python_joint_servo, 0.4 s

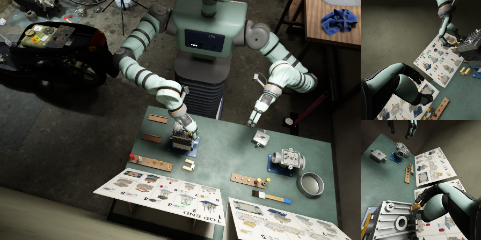R joints 100 35 -60 76 108 -80 30, 595 37 207, 0 -1 -100, 58 82 -1, 15, tips 13 26 104, 20 53 105, 5 54 105. L joints 38 64 6 132 84 -92 60, 508 259 242, 41 -13 -90, -86 26 -43, 37, tips 12 -14 105, 17 -64 105, 4 -64 106. Torso joints 186. Base. Camera 933 93 969, -45 -12 -89, -24 97 -1
right.servo_j([1.748, 0.615, -1.053, 1.326, 1.884, -1.392, 0.532])
right.gripper.move(0.015)
right.move_thumb(0.013, 0.026, 0.104)
right.move_index(0.020, 0.053, 0.105)
right.move_middle(0.005, 0.054, 0.105)
left.servo_j([0.667, 1.118, 0.107, 2.298, 1.465, -1.606, 1.046])
left.gripper.move(0.037)
left.move_thumb(0.012, -0.014, 0.105)
left.move_index(0.017, -0.064, 0.105)
left.move_middle(0.004, -0.064, 0.106)
torso.move(0.186)
base.move(0.000, 0.000, 0.000)

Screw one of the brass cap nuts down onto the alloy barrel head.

right.servo_j([1.754, 0.397, -0.852, 0.806, 2.374, -1.811, -0.368])
right.gripper.move(0.003)
right.move_thumb(0.013, 0.031, 0.104)
right.move_index(0.020, 0.045, 0.106)
right.move_middle(0.005, 0.047, 0.105)
left.servo_j([0.667, 1.119, 0.107, 2.300, 1.465, -1.607, 1.048])
left.move_middle(0.004, -0.064, 0.105)
